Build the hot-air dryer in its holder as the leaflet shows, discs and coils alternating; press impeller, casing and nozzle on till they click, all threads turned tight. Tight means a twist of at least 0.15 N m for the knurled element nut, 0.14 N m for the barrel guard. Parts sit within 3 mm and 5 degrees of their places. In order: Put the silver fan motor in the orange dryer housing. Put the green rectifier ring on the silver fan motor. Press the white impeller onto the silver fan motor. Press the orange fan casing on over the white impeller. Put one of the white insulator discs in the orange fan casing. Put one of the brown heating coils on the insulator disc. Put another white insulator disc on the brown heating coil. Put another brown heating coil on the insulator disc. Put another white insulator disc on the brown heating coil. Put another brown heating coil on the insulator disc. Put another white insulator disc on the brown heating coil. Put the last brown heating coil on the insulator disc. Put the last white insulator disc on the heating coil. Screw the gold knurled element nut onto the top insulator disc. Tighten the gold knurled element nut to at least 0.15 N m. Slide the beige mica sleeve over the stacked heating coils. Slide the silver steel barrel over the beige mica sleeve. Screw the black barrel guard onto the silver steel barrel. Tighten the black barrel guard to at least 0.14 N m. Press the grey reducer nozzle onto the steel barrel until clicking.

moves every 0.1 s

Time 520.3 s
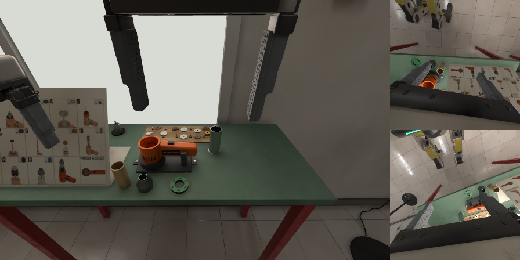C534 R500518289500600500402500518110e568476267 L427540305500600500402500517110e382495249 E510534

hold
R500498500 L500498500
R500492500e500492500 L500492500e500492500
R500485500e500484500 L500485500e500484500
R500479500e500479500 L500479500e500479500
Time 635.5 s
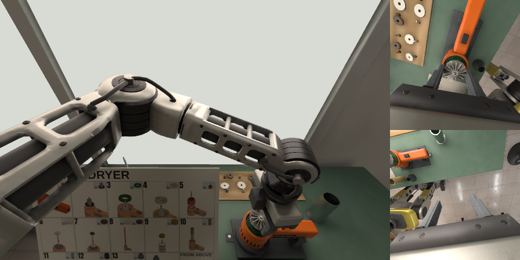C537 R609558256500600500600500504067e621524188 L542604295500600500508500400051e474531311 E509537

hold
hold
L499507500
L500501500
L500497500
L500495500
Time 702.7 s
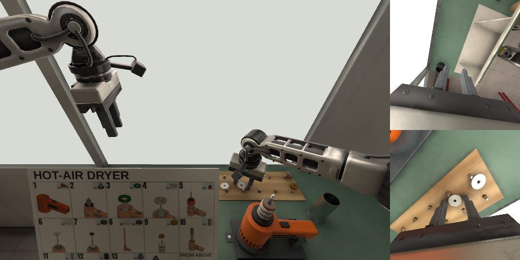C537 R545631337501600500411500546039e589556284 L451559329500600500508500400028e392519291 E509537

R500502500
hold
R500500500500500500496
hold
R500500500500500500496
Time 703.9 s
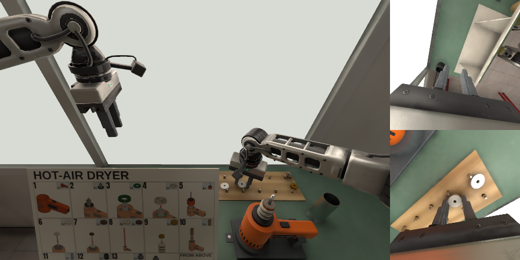C537 R545627337501600501411500546030e590555284 L451559329500600500508500400028e392519291 E509537

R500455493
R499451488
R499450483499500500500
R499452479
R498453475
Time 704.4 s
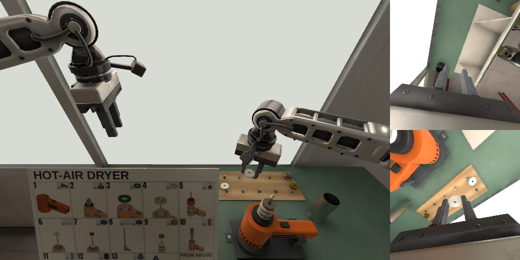C537 R544601328501600501411500546030e598543282 L451559329500600500508500400028e392519291 E509537

R498455471
R498457469e513477492
R497458468
R497459465
R498461463
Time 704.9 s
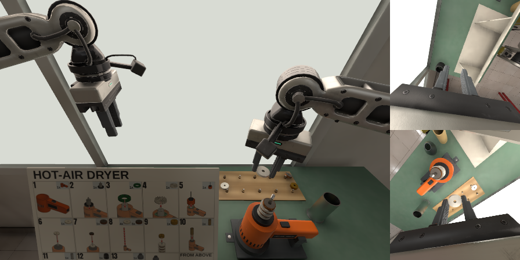C537 R543577311501600501411500546030e605531277 L451558329500600500508500400028e392519291 E509537

R497465461
R497472461
R498491470
R498510481
R499513491
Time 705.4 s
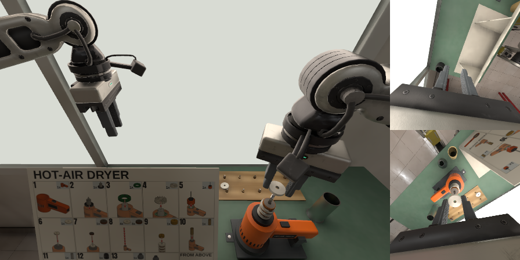C537 R542571295501600500411501546030e609527273 L451558329500600500508500400028e392519291 E509537

hold
hold
hold
R499503500500500500490
R499507500
R499508500
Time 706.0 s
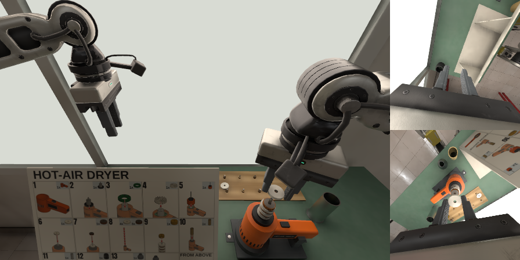C537 R542573295501600500411501546030e609528273 L451558329500600500508500400028e392519291 E509537

R500506500
R500507500
R500507500
R500505500
hold
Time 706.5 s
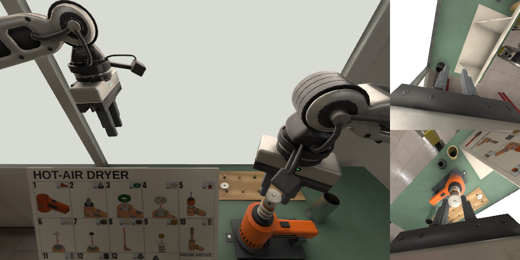C537 R541577295501600500411500546030e609530273 L451558329500600500508500400028e392519291 E509537

hold
hold
R500510500
R500519500
R500516500
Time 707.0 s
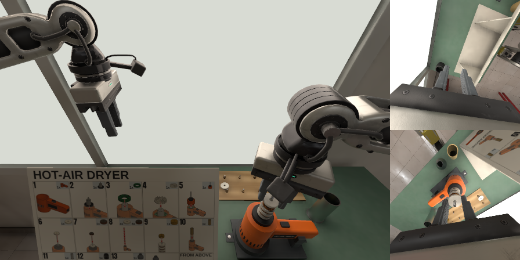C537 R541582295501600500411501546030e609532273 L451558329500600500508500400028e392519291 E509537

R500508500500500500510
hold
hold
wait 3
R501484501
R504468504500501500494e502480498
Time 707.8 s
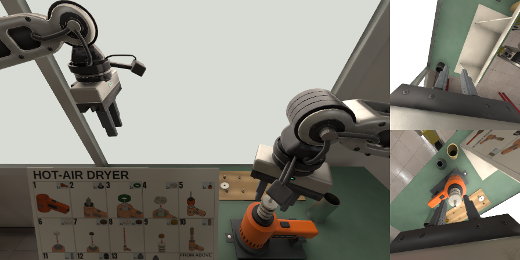C537 R542580295501600500411501546040e609532273 L451558329500600500508500400028e392519291 E509537

R512462512500504500500
R520467520500507500500
R528487529500509500500
R533508534500510500500
R534522534500511500500
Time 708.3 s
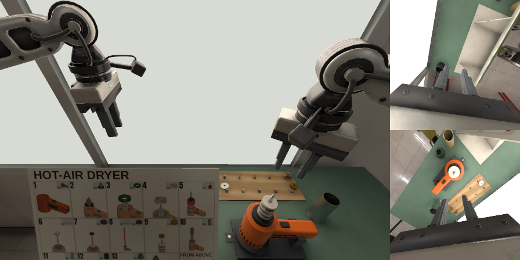C537 R554570307500600500418500557034e613527268 L451559329500600500508500400028e392519291 E509537

R532528532500511500500
R531532531500510499500
R529535530501510499500
R528536529501510500500
R528536528501510500500
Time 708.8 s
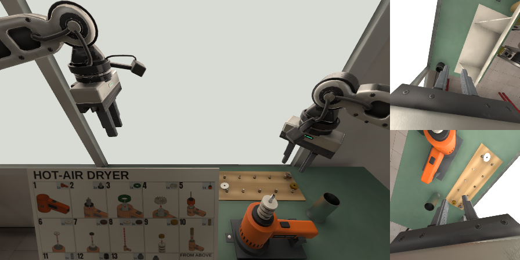C537 R571587324500600499431500572034e614535267 L451559329500600500508500400028e392519291 E509537

R528537528501510499500
R527538528501510499500
R526538528501510500500
R526539527500510500500
R525540526500511500500
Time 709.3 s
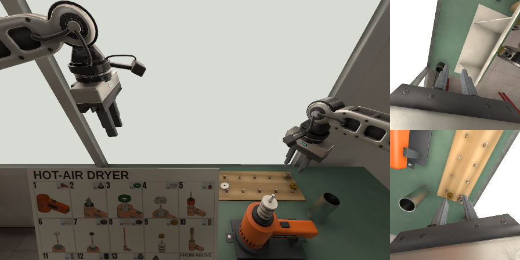C537 R586607339500600499446501584034e610543271 L451558329500600500508500400028e392519291 E509537

R522540524501511499500
R517535518501510499500
R511528512501509500500
R504516506501506500500
R500506502
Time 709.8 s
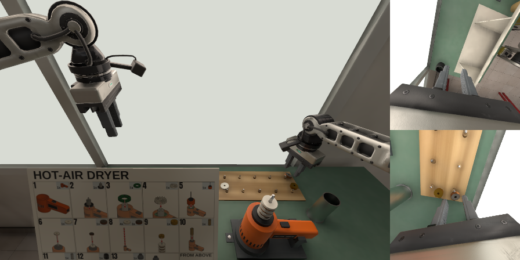C537 R594623347500600499462501592034e601551277 L451559329500600500508500400028e392519291 E509537

hold
hold
R501508501497500507500
R502515501495500513500
R500516500497500510500
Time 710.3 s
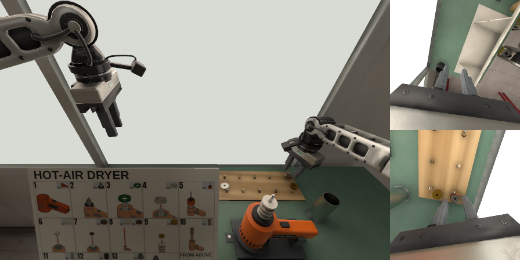C537 R595626347490599496462500592034e597553280 L451558329500600500508500400028e392519291 E509537

R499513500
R499508500
R499505500
hold
hold
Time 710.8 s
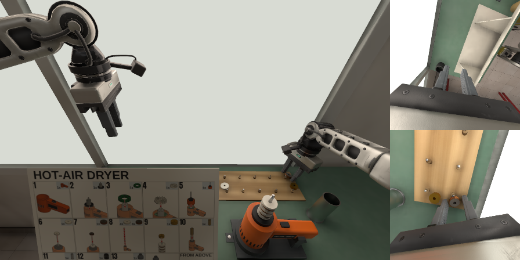C537 R594631347487599495462499592034e595555281 L451559329500600500508500400028e392519291 E509537

R500500500500500500496
hold
R500500500500500500496
hold
R500500500500500500496
